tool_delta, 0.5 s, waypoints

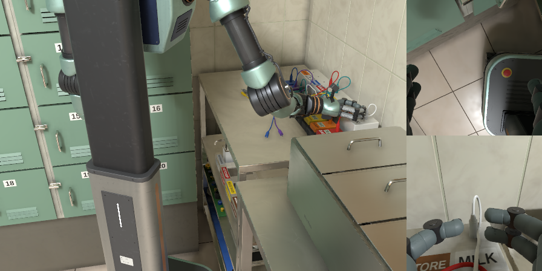R 525 635 1290, 99 12 3, 4 -4 -100, 22, tips 0 -20 129, 12 19 131, -12 18 131. L -392 1033 1441, 2 99 15, 94 3 -34, 126, tips 0 75 145, 12 -74 147, -12 -74 147. Base. Camera 1641, -1 49 87, 100 3 0

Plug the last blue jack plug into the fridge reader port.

R533499436538475513501t500500500i500501500m500500500 L500500500500500500500 B500500500
